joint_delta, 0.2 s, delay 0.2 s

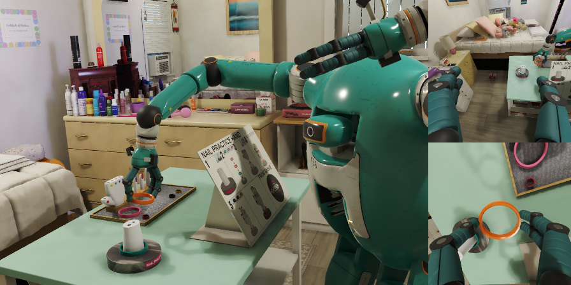R joints 87 77 -91 92 -90 61 7, 524 -384 125, 17 -3 -98, -88 -46 -14, 68, tips 0 -44 145, 12 41 146, -12 42 146. L joints 24 81 42 139 -79 68 -74, 355 230 509, 73 -57 -37, -65 -74 -15, 126, tips 0 75 145, 12 -74 147, -12 -74 147. Torso joints 476. Base. Camera 799 849 564, -38 -90 -23, -92 40 -5

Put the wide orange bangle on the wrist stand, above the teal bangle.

R552352504395540574602485t500509499i500494500m500492499 L500499501500500500499500 B500500500
